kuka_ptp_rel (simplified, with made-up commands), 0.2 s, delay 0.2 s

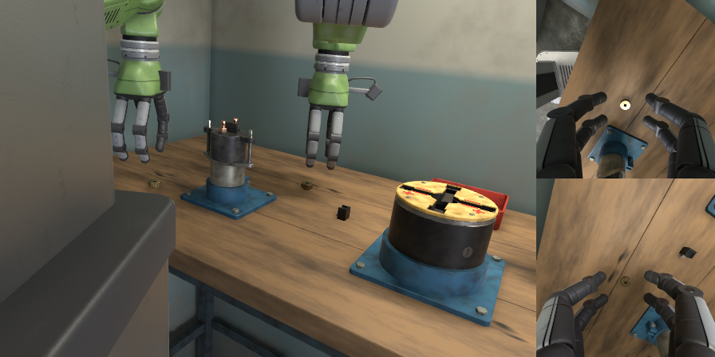R joints 3 6 43 46 141 116 -42, 554 -222 69, -1 1 -100, -100 0 1, 53, tips 19 -34 147, 18 34 147, -18 35 147, -18 -35 147. L joints -15 6 18 81 49 -133 -117, 487 88 70, -1 1 -100, 100 -1 -1, 53, tips 19 35 147, 18 -34 147, -18 -35 146, -18 35 146. Torso joints 781. Camera -175 -173 274, 94 6 -34, 9 -99 7

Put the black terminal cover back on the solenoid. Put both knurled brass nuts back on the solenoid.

R: PTP_REL {A1 0.05, A2 0.21, A3 -0.47, A4 -0.17, A5 0.33, A6 -0.62, A7 0.27}
R: GRIP(52.7)
L: PTP_REL {A1 -0.08, A2 0.07, A3 -0.29, A4 -0.21, A5 -0.45, A6 0.70, A7 -0.36}
L: GRIP(53.6)
